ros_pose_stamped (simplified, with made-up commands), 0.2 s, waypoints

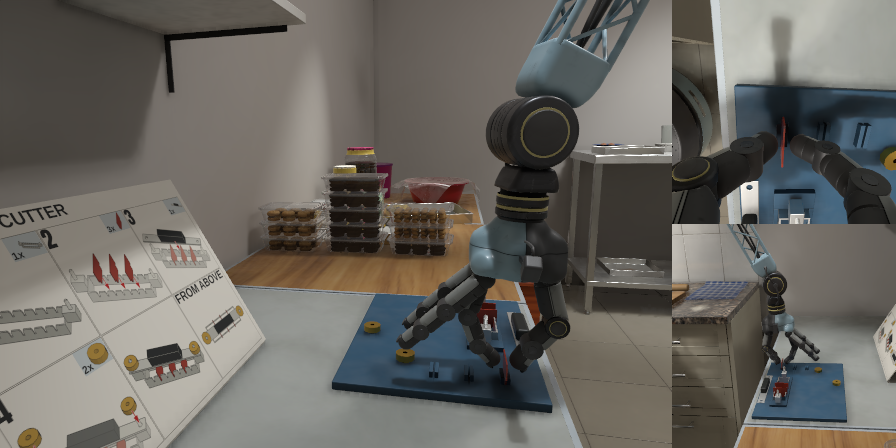R 700 0 51, 5 -2 -100, 92 -40 6, 10, tips 0 -18 176, 30 125 157, 0 16 178, -30 124 157. Camera 1005 537 334, -16 -97 -19, -99 17 -2
pose: {position: {x: 0.7004, y: 0.0004, z: 0.0515}, orientation: {x: 0.836, y: 0.548, z: 0.015, w: 0.024}}
gripper: {position: 0.0104}
thumb: {thumb_x: 0.0000, thumb_y: -0.0179, thumb_z: 0.1756}
index: {index_x: 0.0303, index_y: 0.1248, index_z: 0.1569}
middle: {middle_x: 0.0000, middle_y: 0.0158, middle_z: 0.1781}
ring: {ring_x: -0.0303, ring_y: 0.1242, ring_z: 0.1574}

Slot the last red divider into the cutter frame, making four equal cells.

pose: {position: {x: 0.7006, y: 0.0004, z: 0.0518}, orientation: {x: 0.836, y: 0.548, z: 0.015, w: 0.024}}
gripper: {position: 0.0005}
thumb: {thumb_x: 0.0000, thumb_y: -0.0139, thumb_z: 0.1756}
index: {index_x: 0.0303, index_y: 0.1248, index_z: 0.1570}
middle: {middle_x: 0.0000, middle_y: 0.0106, middle_z: 0.1781}
ring: {ring_x: -0.0303, ring_y: 0.1252, ring_z: 0.1568}
